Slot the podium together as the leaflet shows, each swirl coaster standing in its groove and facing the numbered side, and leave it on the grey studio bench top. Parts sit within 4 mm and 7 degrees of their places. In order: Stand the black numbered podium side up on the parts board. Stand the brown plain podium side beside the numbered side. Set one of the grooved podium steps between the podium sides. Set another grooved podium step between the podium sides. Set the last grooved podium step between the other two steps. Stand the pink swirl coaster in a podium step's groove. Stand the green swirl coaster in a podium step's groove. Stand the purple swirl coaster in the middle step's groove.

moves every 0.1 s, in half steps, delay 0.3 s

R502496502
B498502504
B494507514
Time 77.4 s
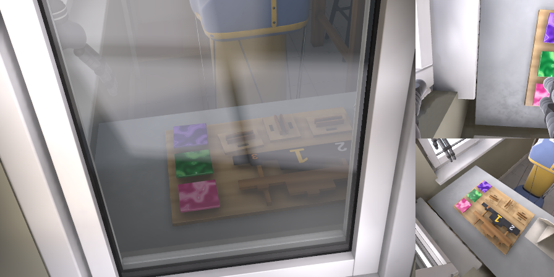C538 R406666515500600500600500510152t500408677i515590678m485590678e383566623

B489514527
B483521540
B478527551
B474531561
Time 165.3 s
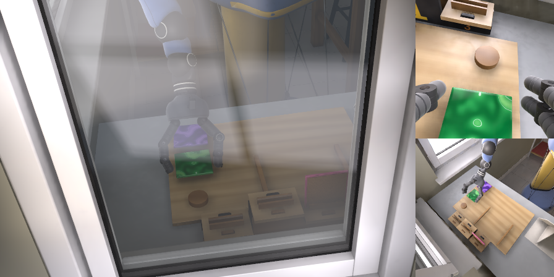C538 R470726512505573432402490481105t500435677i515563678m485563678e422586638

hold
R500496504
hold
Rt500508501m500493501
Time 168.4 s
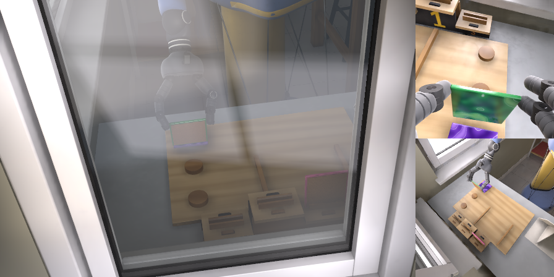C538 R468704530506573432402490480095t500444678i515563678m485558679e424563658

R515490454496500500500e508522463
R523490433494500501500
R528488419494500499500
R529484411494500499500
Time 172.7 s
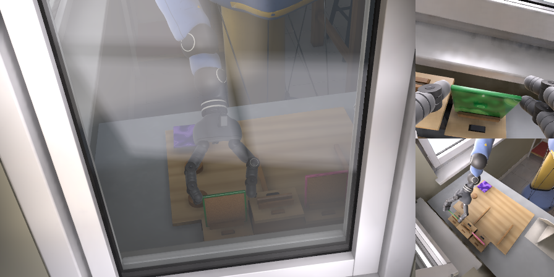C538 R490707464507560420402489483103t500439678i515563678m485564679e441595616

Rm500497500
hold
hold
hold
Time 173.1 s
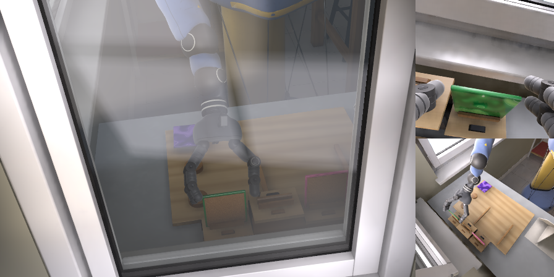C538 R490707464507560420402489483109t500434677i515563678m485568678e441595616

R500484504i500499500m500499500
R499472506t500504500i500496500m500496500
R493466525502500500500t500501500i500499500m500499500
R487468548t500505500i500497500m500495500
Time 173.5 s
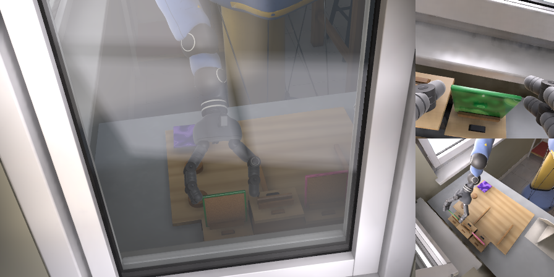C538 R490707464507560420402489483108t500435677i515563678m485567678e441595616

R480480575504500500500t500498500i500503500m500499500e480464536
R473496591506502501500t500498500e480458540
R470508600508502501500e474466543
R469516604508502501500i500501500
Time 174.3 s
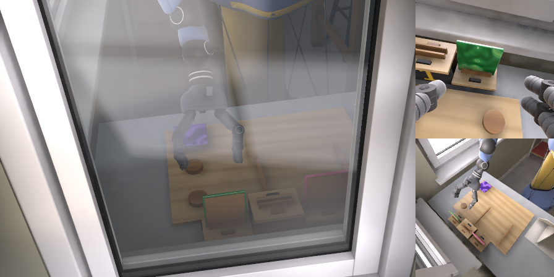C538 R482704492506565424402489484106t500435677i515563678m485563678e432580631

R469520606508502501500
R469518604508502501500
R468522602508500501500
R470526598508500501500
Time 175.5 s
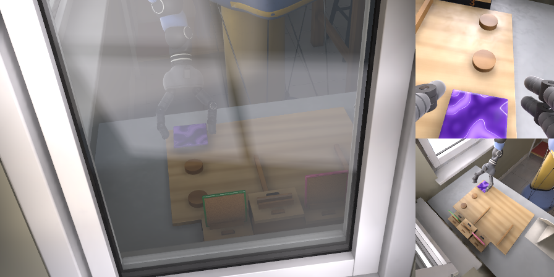C538 R466722543504574433402491484106t500435677i515563678m485563678e423567654

R502506502500502500500
R504516500
R504524500500502500500
R504526500500502500500
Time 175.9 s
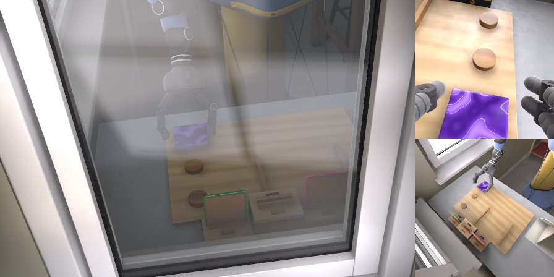C538 R466722543503574433402491485106t500435677i515563678m485563678e424567653

R502522502500502500500
R502516502
R500508504
hold
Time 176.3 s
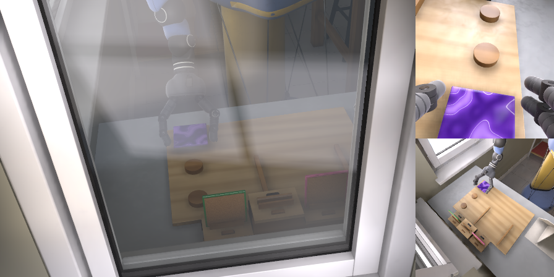C538 R467728542502574433401491486106t500435677i515563678m485563678e423572649

hold
hold
Rt500508501m500493501
hold
Rt500508501
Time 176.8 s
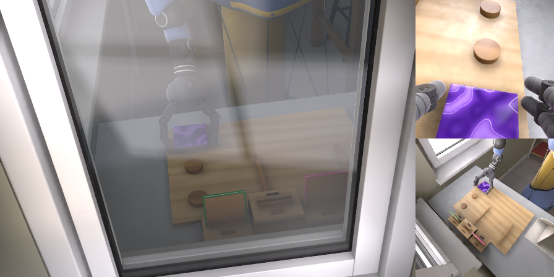C538 R467730542502574433401491486106t500435677i515563678m485563678e423574648

Rt500508500m500493500
Rt500508500m500493500
hold
hold
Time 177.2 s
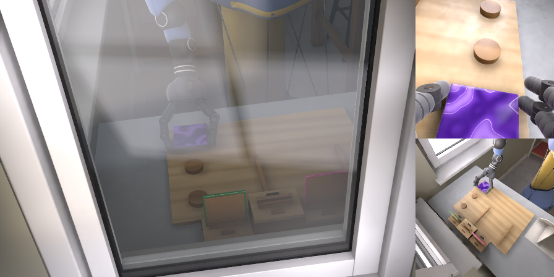C538 R467730542502574433401491486097t500442678i515563678m485558679e423574648

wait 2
R500484504
R501470506
R501454512
R500442520
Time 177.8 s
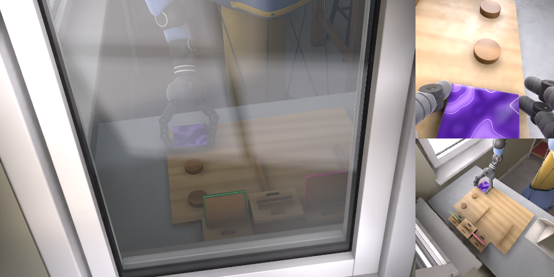C538 R467730542502574433401491486095t500443678i515563678m485558679e423574648

R499438526
R498440534
R498448542
R499454548
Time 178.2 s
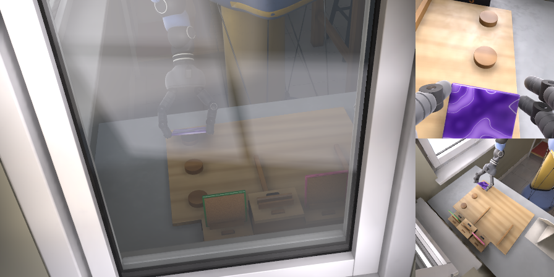C538 R466721545502574433401491487095t500443678i515563678m485558679e424567653

R497456551
R497454551
R498460538e497480545
R499472526e485498534
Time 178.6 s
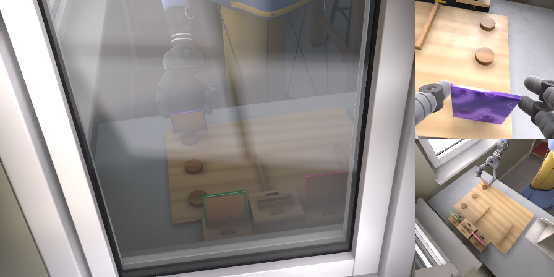C538 R466710554502574433401491487095t500443678i515563678m485558679e427556664

R499488514e486506516
hold
hold
hold
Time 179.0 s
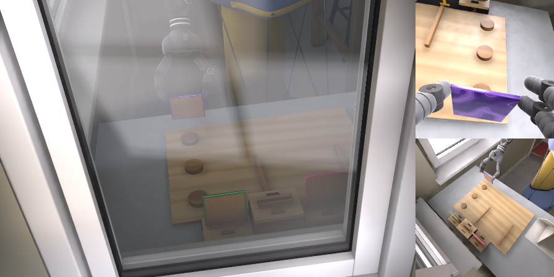C538 R466704561502574433401491486095t500443678i515563678m485558679e427551674

R507492491e476524497
R514490476e459542494
R525486455498500500500e473542473
R539484434496498500500e497530450
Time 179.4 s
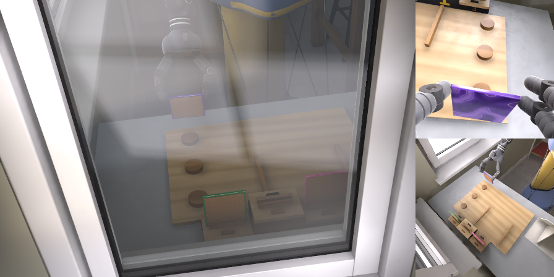C538 R466704561502574433401491486095t500443678i515563678m485558679e426551675

R548480419494498501500e510526437
R553480412494498499500e513530432
R553478412494500499500
R551476412494500499500
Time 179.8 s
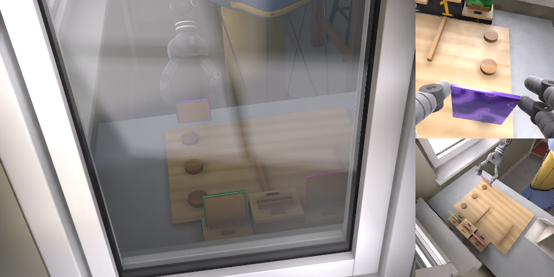C538 R472701549503573432401491486095t500444678i515563678m485558679e422557670

R549476414494498501500
R549478414492498501500
R553478412492498499500
R551478412492498499500
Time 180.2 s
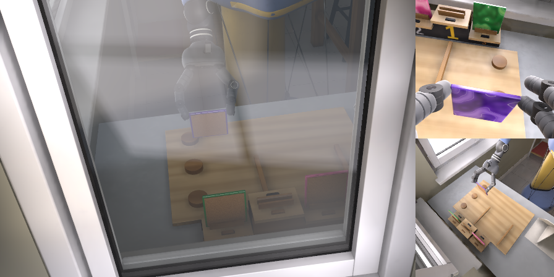C538 R483698529504571430401491486095t500444678i515563678m485558679e426563656

R551476412e529534435
R551476412494498499500e538532436
R551476412492498499500
R551476412492498499500
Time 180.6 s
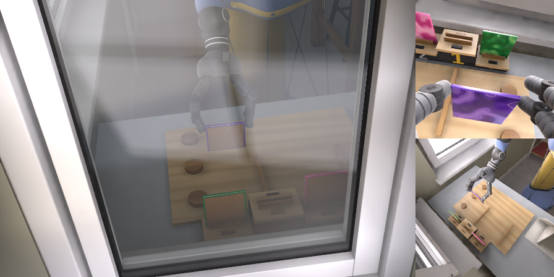C538 R494694509505568427402490485095t500444678i515563678m485558679e431569643

R551476412492498499500
R551478414492498501500
R549478414492498501500
R548480419494498499500
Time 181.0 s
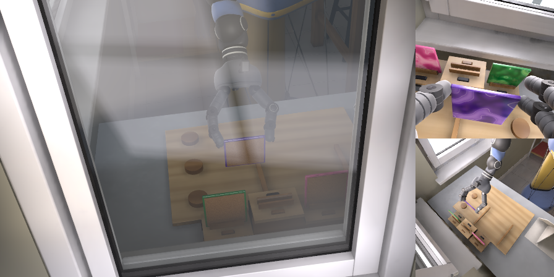C538 R505690489506565424402490484095t500444678i515563678m485558679e440574630

R541488429494498499500
R532498444
R521508470496498498500
R511512489
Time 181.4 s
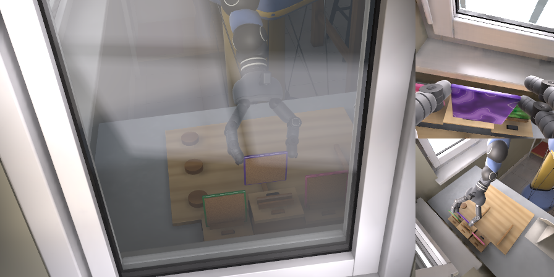C538 R515687470506562422402489484095t500444678i515563678m485558679e454577618

hold
R500498504
hold
hold
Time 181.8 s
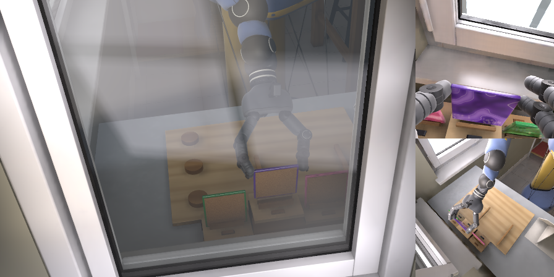C538 R519690463507561421402490483095t500444678i515563678m485558679e460581612

R500502504
R499510506
R499514508500498500500
R499512508
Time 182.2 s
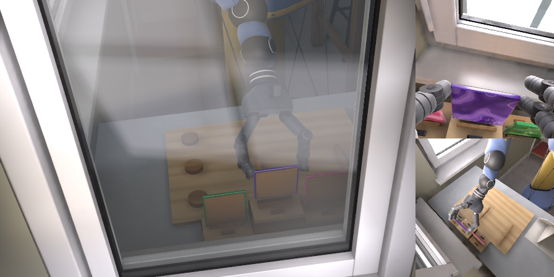C538 R519690463507560421402490483095t500444678i515563678m485558679e460581612

R499510510
R499508512
R499506514
R499504514
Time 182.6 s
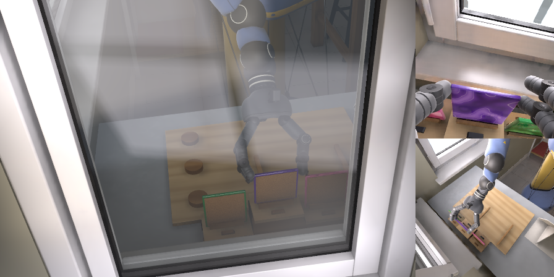C538 R519694464508561421402490482095t500444678i515563678m485558679e460582612

R499504512
R501500510
hold
hold
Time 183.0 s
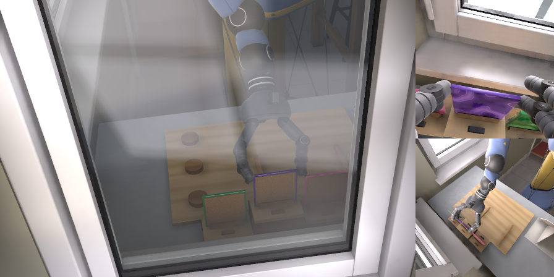C538 R519696467508561421402490482095t500444678i515563678m485558679e459583612

R500496502
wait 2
Rt500492498m500510500
Rt500486497m500513499
Rt500486497m500515498
Rt500495499m500506499
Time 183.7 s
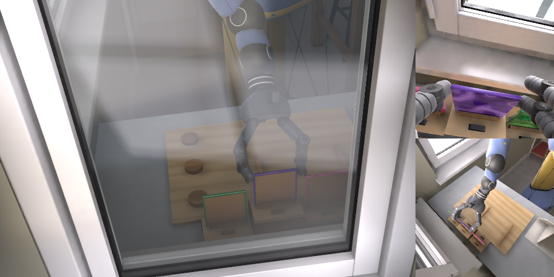C538 R519696467508561421402489482095t500444678i515563678m485558679e459583612

Rt500504501m500499500
Rt500506502m500495501
Rt500505501m500496500
hold
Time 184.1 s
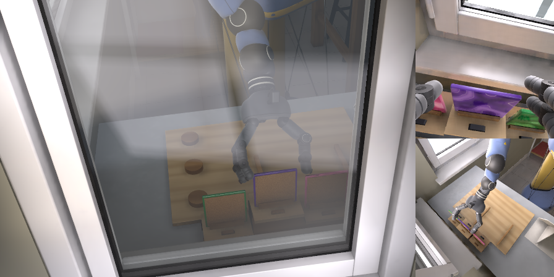C538 R519696467508561421402490482114t500431675i515563678m485572678e458583612

Rm500499500
hold
hold
hold
R500486504
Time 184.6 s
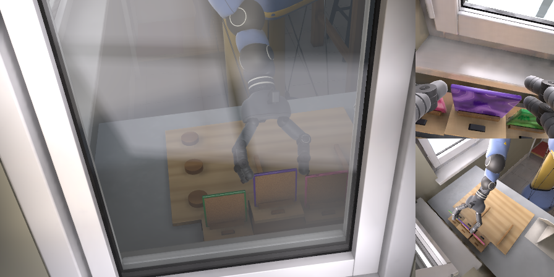C538 R519696467508561421402490482105t500438676i515563678m485567678e458583612

R499472506
R498452518
R497436532
R495428551
R495426563
R493428571
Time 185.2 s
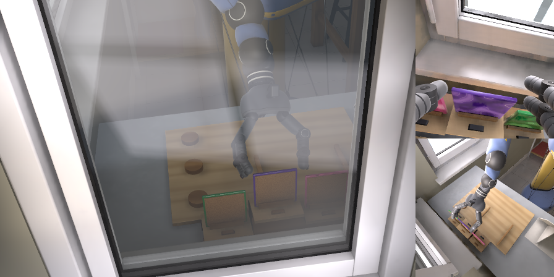C538 R518691468508560421402490482105t500438676i515563678m485567678e457580614

R494432573
R495438569
R494448561
R497462545
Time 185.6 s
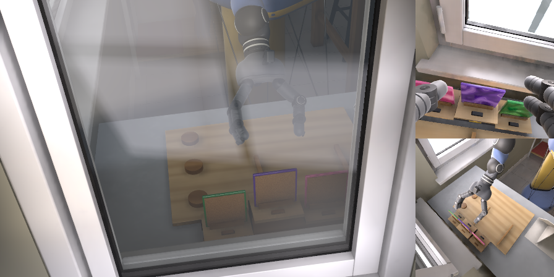C538 R517677481508560421402490482105t500438676i515563678m485567678e450571625

R497476528
R499488514
hold
hold
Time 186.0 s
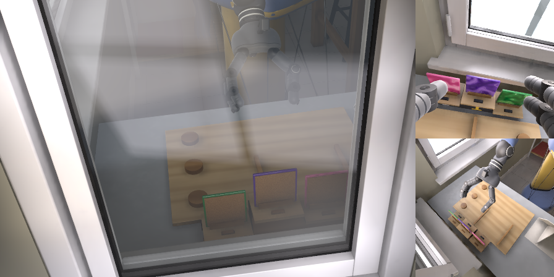C538 R516666493508560421402490482105t500438676i515563678m485567678e444564636

hold
hold
hold
hold
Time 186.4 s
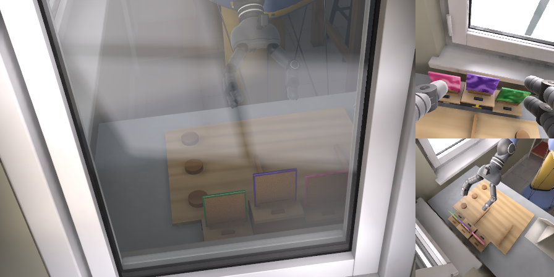C538 R516665494508561421402490482105t500438676i515563678m485567678e444563637

hold
hold
hold
hold
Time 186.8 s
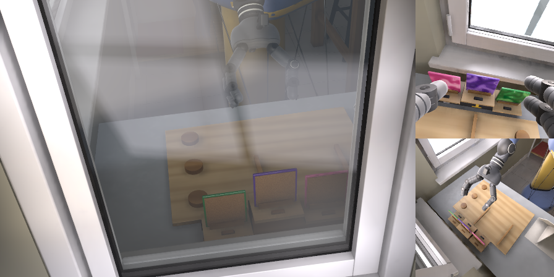C538 R516665495508561421402490482105t500438676i515563678m485567678e444563637

hold
hold
hold
hold
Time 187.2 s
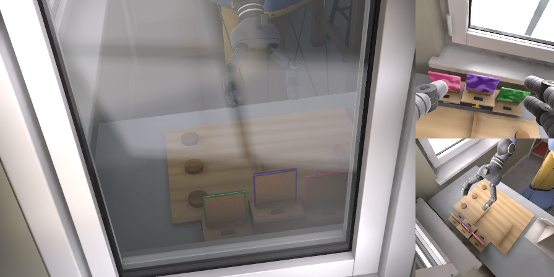C538 R516665495508561421402490482105t500438676i515563678m485567678e444563637

done
